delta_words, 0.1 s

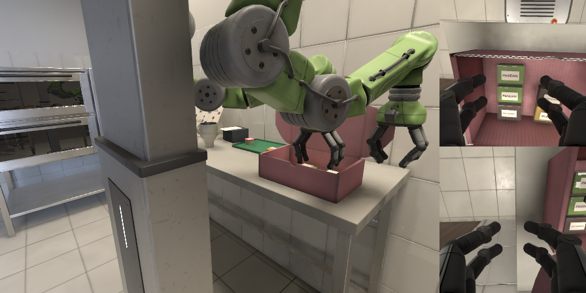R 442 197 553, 2 100 3, -64 0 77, 32, tips 18 -24 146, 18 24 146, -18 24 147, -18 -24 146. L 283 224 637, 5 100 -5, -64 7 76, 75, tips 18 46 146, 18 -46 147, -18 -46 146, -18 46 147. Base. Camera 315, -1 26 97, 100 4 0

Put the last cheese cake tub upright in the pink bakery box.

R right 0t500500500i500500500m500500500r500500500 L left 24 up 23 away 40 cw 1 open 1t500500500i500500500m500499500r500500500 B500500500
